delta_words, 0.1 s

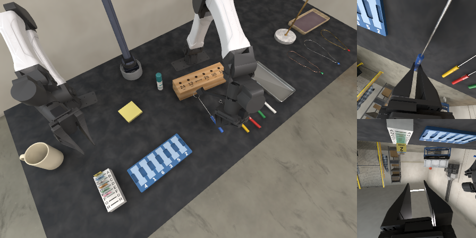R -280 527 170, 73 23 -64, 60 22 77, 35. L 155 605 286, 1 91 -41, 74 27 62, 10. Camera 1484, 0 89 45, 100 -1 0

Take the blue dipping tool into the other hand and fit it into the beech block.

R right 44 up 24 away 12 tipnear 6 ccw 10 tipleft 2 L left 46 up 15 away 17 tipaway 3 cw 1 tipleft 14 close 10
